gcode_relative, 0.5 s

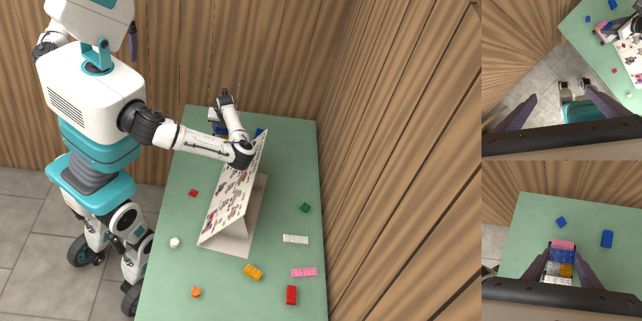R 522 -183 834, 33 23 -92, 56 -83 0, 63. L 272 137 1195, 0 0 -100, 0 -100 0, 128. Base. Camera -621 -1004 2182, 58 36 -74, 62 -78 11

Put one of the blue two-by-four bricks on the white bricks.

T1 G91 G1 X-1.0 Y-0.1 Z1.0 A0.0 B0.0 C0.0 S52.9
